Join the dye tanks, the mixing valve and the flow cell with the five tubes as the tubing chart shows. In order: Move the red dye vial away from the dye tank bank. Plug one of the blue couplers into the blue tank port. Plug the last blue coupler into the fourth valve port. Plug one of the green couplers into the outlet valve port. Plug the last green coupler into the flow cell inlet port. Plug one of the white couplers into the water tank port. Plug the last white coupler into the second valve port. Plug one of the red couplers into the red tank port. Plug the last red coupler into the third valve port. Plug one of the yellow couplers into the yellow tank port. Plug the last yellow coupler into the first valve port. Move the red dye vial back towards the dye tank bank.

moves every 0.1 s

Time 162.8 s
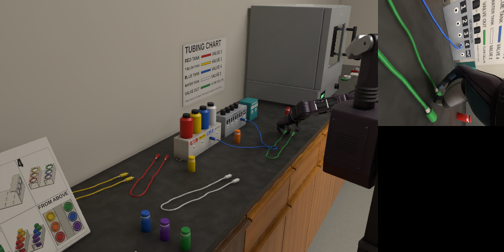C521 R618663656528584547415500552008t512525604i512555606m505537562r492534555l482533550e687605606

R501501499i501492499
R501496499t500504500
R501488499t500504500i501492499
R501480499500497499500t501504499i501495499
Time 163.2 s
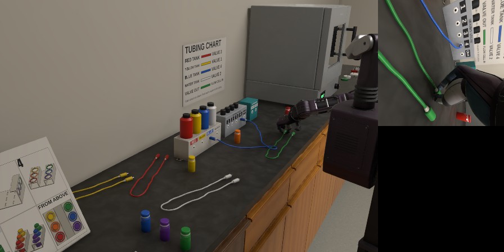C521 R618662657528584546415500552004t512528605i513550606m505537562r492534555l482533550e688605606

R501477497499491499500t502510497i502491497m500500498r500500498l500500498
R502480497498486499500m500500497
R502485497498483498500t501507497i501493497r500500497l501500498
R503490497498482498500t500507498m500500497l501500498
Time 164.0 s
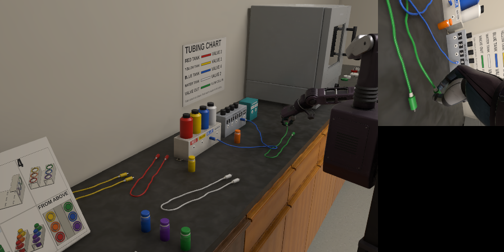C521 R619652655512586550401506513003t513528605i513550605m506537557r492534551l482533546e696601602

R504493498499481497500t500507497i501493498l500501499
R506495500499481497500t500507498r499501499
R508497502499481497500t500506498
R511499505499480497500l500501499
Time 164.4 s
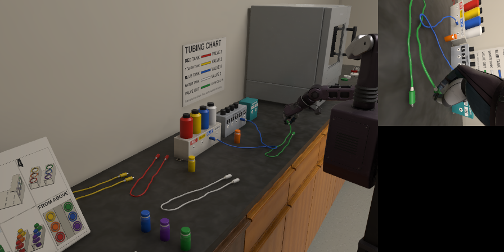C521 R622650655502586551401510488003t513529604i513550606m506537555r491535549l482534545e697601601

R513501507499481498500
R514502507499484498500
R512502506500488498500
R508502504500492498500
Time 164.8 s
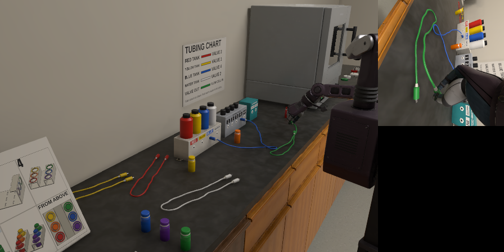C521 R627650658494587549407512466003t513529604i513550606m506537555r491535549l482534544e697601601

hold
R500500500500499500500
hold
hold
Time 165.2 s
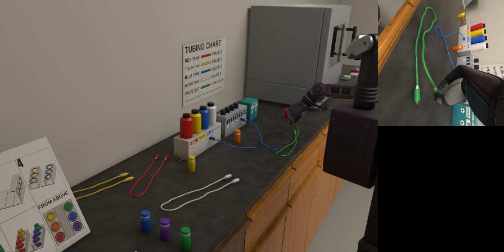C521 R627651659492587549408512463003t513529604i513550606m506537555r491535549l482534544e697601601

hold
hold
hold
B500499501
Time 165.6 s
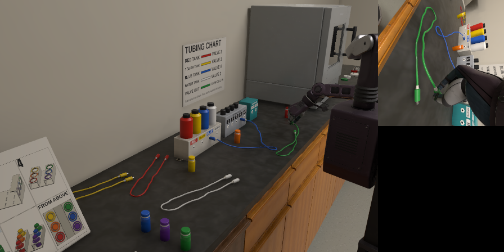C521 R628651659492587549408512463003t513529604i513550606m506537555r491535549l482534544e697601601

B501494505
B502484513
B504471523
B506461531
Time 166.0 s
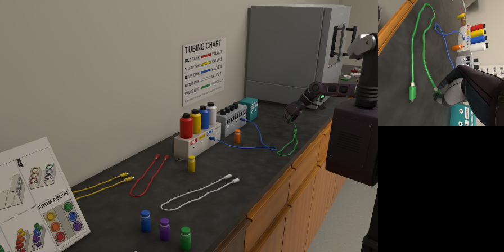C521 R625650664490587549410513459003t513529604i513550606m506537555r491535549l482534544e697601608

B508453537
B509449541
B509448542
B508449541
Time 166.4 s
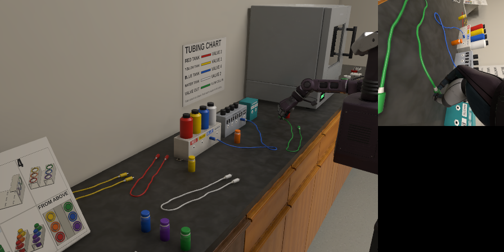C521 R619651679484587547415512449003t513529604i513550606m506537555r491535549l482534544e697601631

B507455537
B506462531
B505472522
B503484513
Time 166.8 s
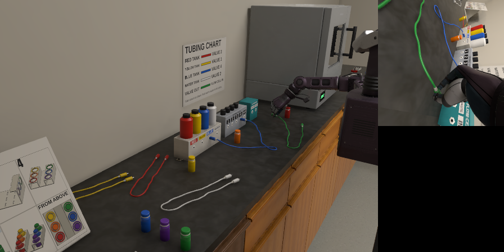C521 R613651689481587545420512442003t513529604i513550606m506537555r491535549l482534544e695601648

hold
hold
hold
hold
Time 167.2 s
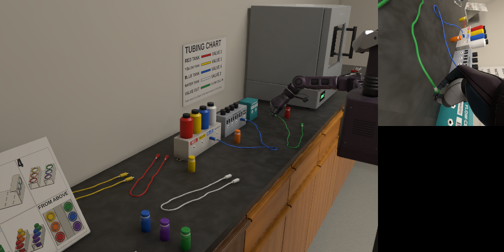C521 R612650688480587546420513442003t513529604i513550606m506537555r491535549l482534544e694601650

hold
hold
hold
hold
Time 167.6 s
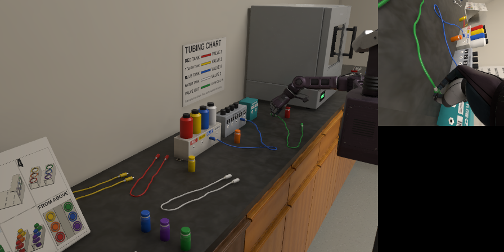C521 R613651688480587545420512442003t513529604i513550606m506537555r491535549l482534544e694601650

hold
R489499494501496500500
R477499488502491499500
R462498480502485499500
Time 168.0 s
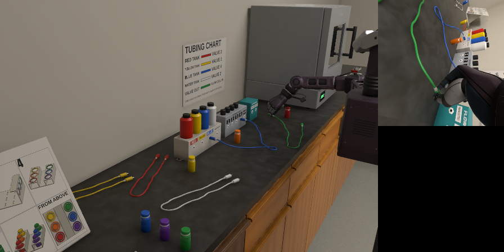C521 R607651686477586545425514436003t513529604i513550606m506537555r491535549l482534544e691601650

R454498476503481499500
R450499477503481500500
R451501482503482500500i501493498r500501499
R460503492502488500500t500507498i501492498
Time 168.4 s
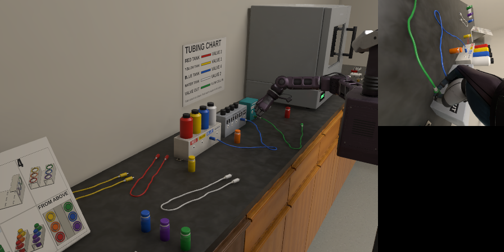C521 R588651678467585541443517420003t513529604i513550606m506537555r491535549l482535544e675602653

R471504501t500509497i501491497e468502499
R485503504501498500500t501510497i502489497m500501499r500500499l500500499e481499499
Rt500507498i501493498
hold
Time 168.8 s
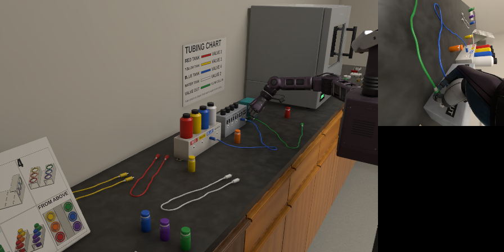C521 R582652680466585541445518418003t513529604i513550606m506538554r491535548l482535543e666602653

Rl500500501
Rm500499501r500500501
R498499500
R495499503
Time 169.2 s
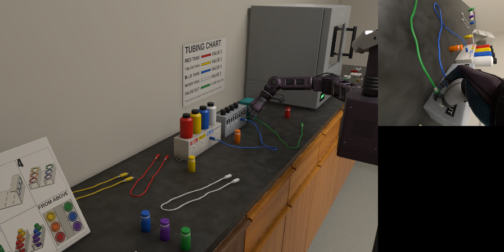C521 R582652680466585541445518418003t513529604i513550606m506537555r491535549l481535544e666602653

R492499504499500499500
R492500504
R493499503
R495499503
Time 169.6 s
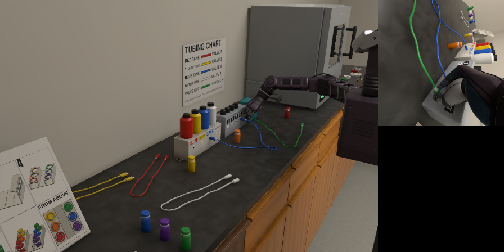C521 R579652682467586540445517418002t513529604i513550606m506537555r491535549l481535544e661603652

R496499502
Rt500508497i501492497
Rt500509497i502490497m500501499r500501499l501500499
Rt500511496i502489496
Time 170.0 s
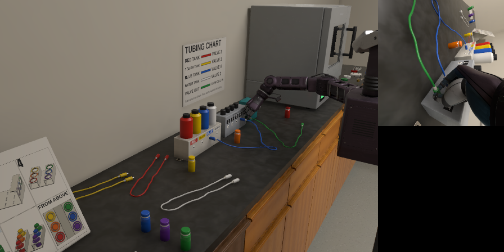C521 R578652683467585540446517418002t514529604i513550606m506538554r491536548l482535544e659603652

Rt499512496i502487495m500501498r500501498
Rt500517494i503482493m500500499r500500499
R498500500t502529485i506471484m500499500
R496500502t505537477i508463475
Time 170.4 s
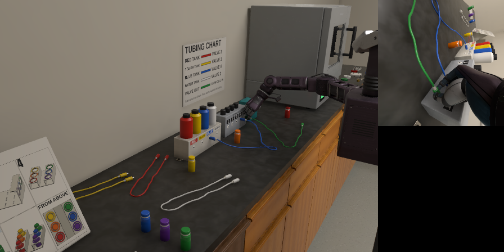C521 R578652683467585540446517418000t514531604i514549605m506537553r492536547l482535543e659603652

R495500502t505537476i507463474
R494501503m500501499
Rt504535477i509462473
Rt503534478
